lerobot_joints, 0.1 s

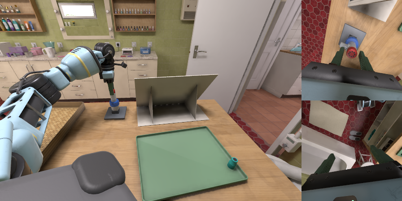R joints 25 123 24 126 127 -85 42, 355 -336 255, 0 0 -100, 0 100 0, 110. L joints 113 81 -67 71 -97 106 -41, 433 663 164, 0 0 -100, -50 -87 0, 46. Torso joints 376. Base. Head 48 32. Camera 185 67 480, 57 63 -53, 74 -67 0
{"right_j1.pos": 25.0, "right_j2.pos": 122.6, "right_j3.pos": 24.0, "right_j4.pos": 125.9, "right_j5.pos": 126.7, "right_j6.pos": -84.6, "right_j7.pos": 42.4, "right_grip.pos": 100, "left_j1.pos": 113.2, "left_j2.pos": 81.1, "left_j3.pos": -66.5, "left_j4.pos": 71.1, "left_j5.pos": -96.8, "left_j6.pos": 106.3, "left_j7.pos": -40.9, "left_grip.pos": 42, "t1.pos": 375.8, "forward.pos": 0.0, "left.pos": 0.0, "turn_left.pos": 0.0, "pan.pos": 47.9, "tilt.pos": 32.0}

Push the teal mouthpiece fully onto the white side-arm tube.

{"right_j1.pos": 25.7, "right_j2.pos": 122.7, "right_j3.pos": 24.3, "right_j4.pos": 125.5, "right_j5.pos": 127.2, "right_j6.pos": -85.2, "right_j7.pos": 42.2, "right_grip.pos": 100, "left_j1.pos": 114.6, "left_j2.pos": 80.7, "left_j3.pos": -65.7, "left_j4.pos": 70.7, "left_j5.pos": -97.4, "left_j6.pos": 108.0, "left_j7.pos": -41.1, "left_grip.pos": 42, "t1.pos": 371.3, "forward.pos": -0.1, "left.pos": 0.0, "turn_left.pos": 0.0, "pan.pos": 47.8, "tilt.pos": 32.0}
